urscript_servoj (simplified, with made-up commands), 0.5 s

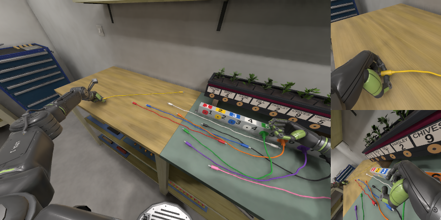R joints 17 63 -10 74 142 -64 -2, 487 -373 117, -3 98 -21, 100 2 -1, 8, tips 17 30 106, 18 64 107, 6 44 74, -10 40 66, -22 39 60. L joints 71 52 -76 34 86 -35 45, 654 586 3, 40 -34 -85, -58 -81 5, 2, tips 18 -34 106, 18 -58 107, 6 -45 63, -10 -43 56, -22 -42 51. Torso joints 389. Base. Camera 104 16 504, 72 15 -68, 20 -98 0
right: servoj([0.2925, 1.1042, -0.1810, 1.2878, 2.4802, -1.1203, -0.0324])
right: rq_move(233)
right: set_thumb([0.017, 0.030, 0.106])
right: set_index([0.018, 0.064, 0.107])
right: set_middle([0.006, 0.044, 0.074])
right: set_ring([-0.010, 0.040, 0.066])
right: set_little([-0.022, 0.039, 0.060])
left: servoj([1.2337, 0.9109, -1.3209, 0.5848, 1.5024, -0.6102, 0.7905])
left: rq_move(249)
left: set_thumb([0.018, -0.034, 0.106])
left: set_index([0.018, -0.058, 0.107])
left: set_middle([0.006, -0.045, 0.063])
left: set_ring([-0.010, -0.043, 0.056])
left: set_little([-0.022, -0.042, 0.051])
set_torso([0.389])
set_base([0.000, 0.000, 0.0000])

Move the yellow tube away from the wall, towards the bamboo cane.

right: rq_move(232)
right: set_thumb([0.017, 0.029, 0.107])
right: set_index([0.017, 0.064, 0.107])
right: set_middle([0.006, 0.044, 0.075])
right: set_ring([-0.010, 0.041, 0.066])
right: set_little([-0.021, 0.039, 0.060])
left: servoj([1.2256, 0.9087, -1.3186, 0.5823, 1.5039, -0.6039, 0.7882])
left: rq_move(255)
left: set_thumb([0.019, -0.043, 0.102])
left: set_index([0.020, -0.049, 0.103])
left: set_middle([0.006, -0.046, 0.063])
left: set_ring([-0.010, -0.042, 0.056])
set_base([0.000, 0.000, 0.0003])
